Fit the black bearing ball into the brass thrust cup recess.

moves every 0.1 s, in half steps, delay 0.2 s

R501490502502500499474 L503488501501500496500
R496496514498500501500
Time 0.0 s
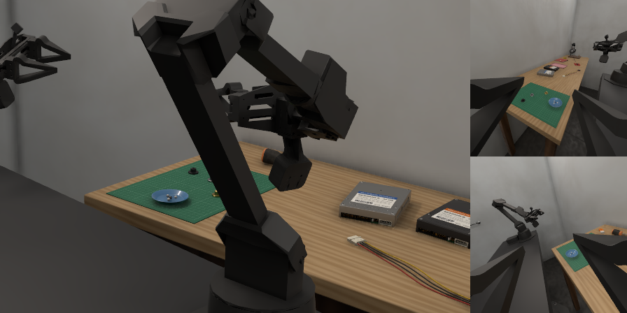C518 R501564528442508581581498558066 L424572612597508476475521406066

R489504529491498503500
R478516554480496504500
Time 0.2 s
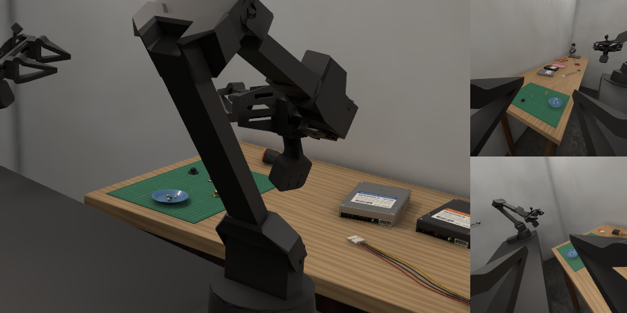C518 R501564528442508581581498558043 L424572612597508476475521406066

R469528578470498504500
R462538597462502500500
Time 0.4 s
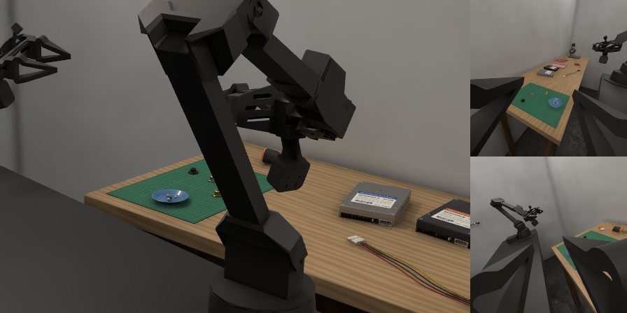C518 R500566531442512580581503559040 L424572612597508476475521406066

R458546609461506496500
R455552612461512492500
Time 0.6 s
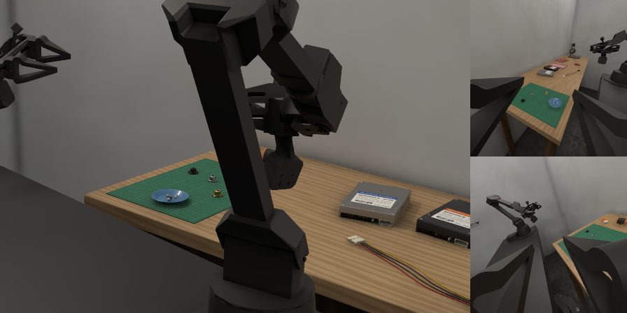C518 R498569536441518579581508558040 L424572612597508476475521406066

R453556614463518491500
R453560612467522488500
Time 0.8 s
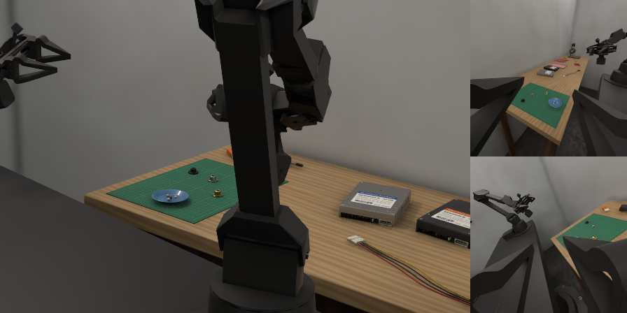C518 R495574544443528577582515556040 L424572612597508476475521406066

R453562612470526487500
R454562610473530483500
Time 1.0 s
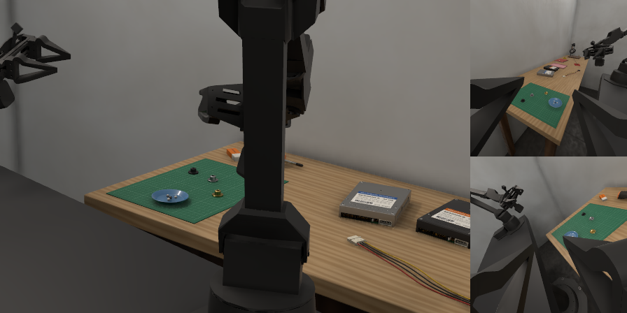C518 R491580552447539576585519550040 L424572612597508476475521406066

R455564607477534482500
R456564603481536481500
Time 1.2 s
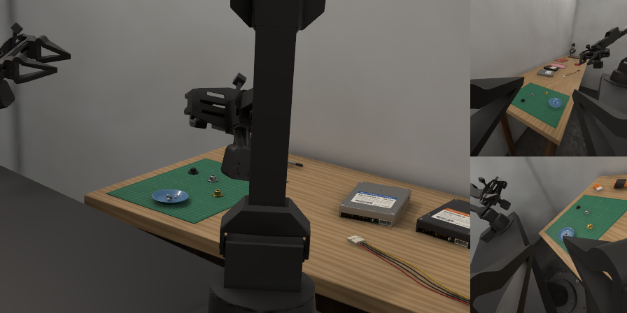C518 R488586561454548575589520541040 L424572612597508476475521406066

R457568599486536482500
R457568594489538480500
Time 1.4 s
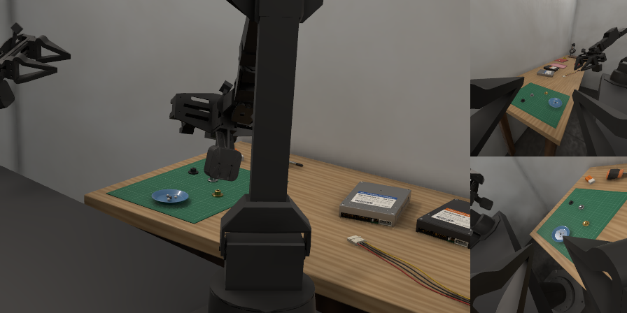C518 R484595570467558575594518528040 L424572612597508476475521406066

R459570592493540479500
R462566582498540482500
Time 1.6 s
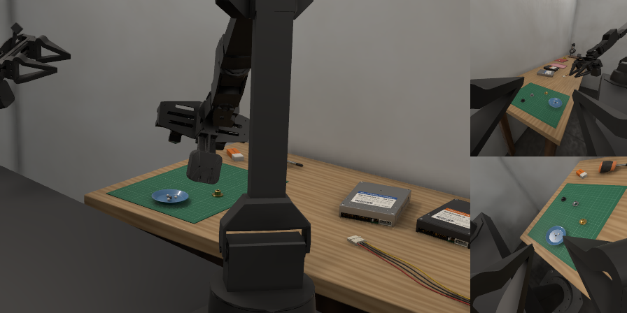C518 R481601577478563575598513518040 L424572612597508476475521406066

R464554575501536483500
R471540560504530486500
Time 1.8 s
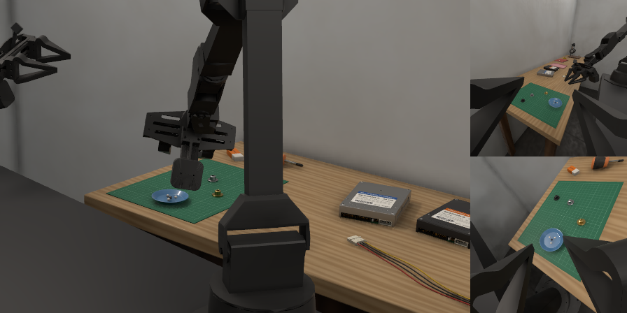C518 R479607582487565575599509509040 L424572612597508476475521406066

R477526545505522490500
R483510531504514494500
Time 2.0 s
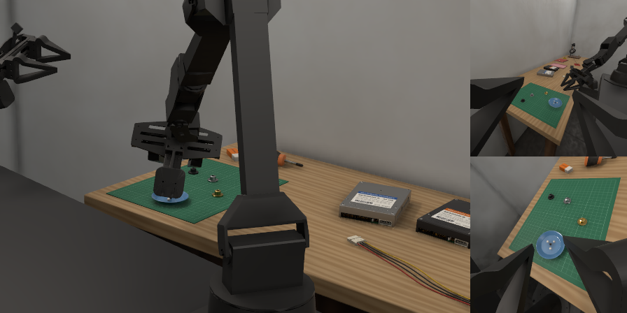C518 R476614588500567575600503497040 L424572612597508476475521406066

R488496521506508498500
hold
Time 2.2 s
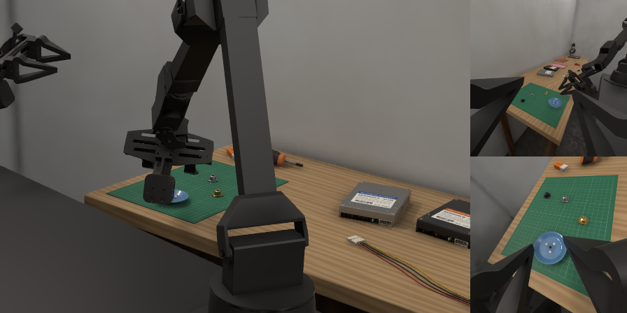C518 R475617590505566575600500493040 L424572612597508476475521406066

hold
R487480513504498501470
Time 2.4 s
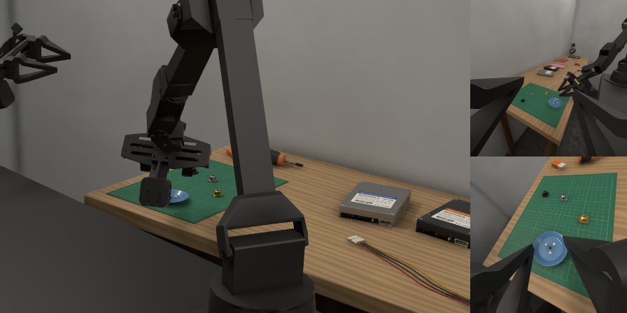C518 R475618591507566574600500491040 L424572612597508476475521406066

R482490514500496500500
R477500518497494497500
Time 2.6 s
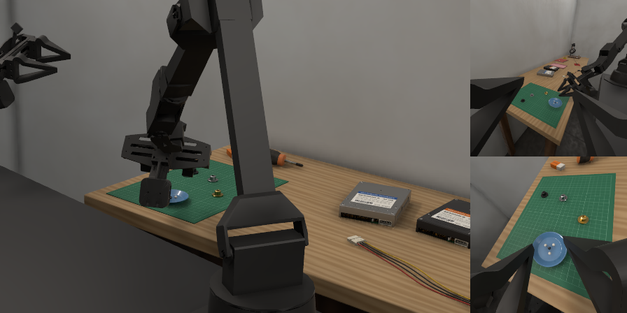C518 R475618591508566574600499490037 L424572612597508476475521406066

R478512522492494496500
R483518525491496497500
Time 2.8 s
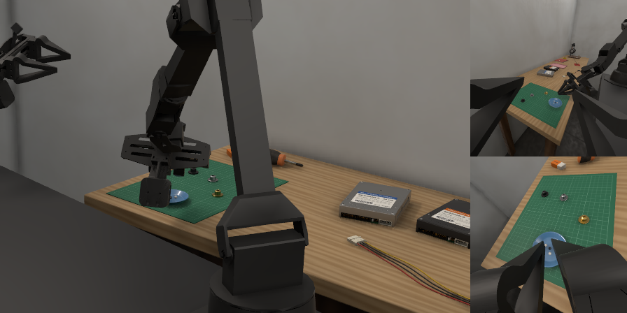C518 R475619591508568573600498492010 L424572612597508476475521406066

R492520526494498500500
R495518525
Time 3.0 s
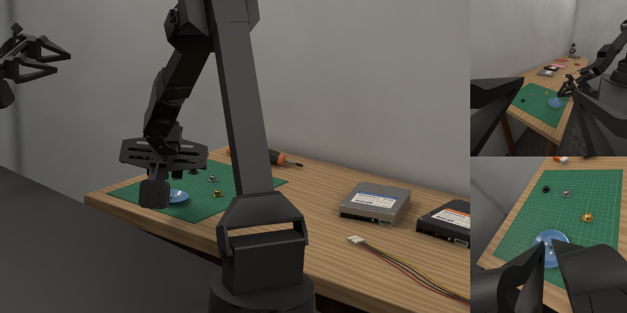C518 R474622592508570571600495494010 L424572612597508476475521406066

R501510523
R503500522
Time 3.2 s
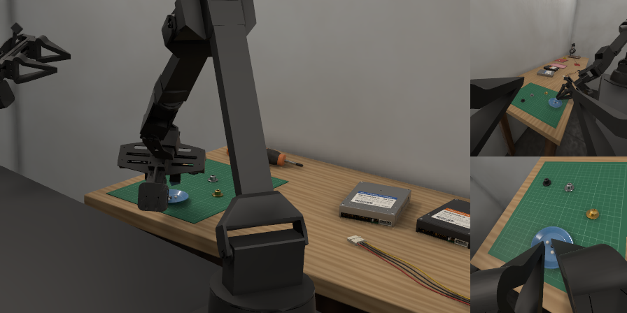C518 R473625593508572569600495494010 L424572612597508476475521406066

R502490520
R502484518
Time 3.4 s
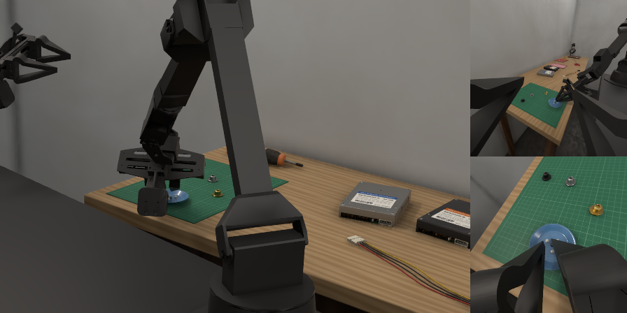C518 R473627593507572568600495494010 L424572612597508476475521406066

hold
hold
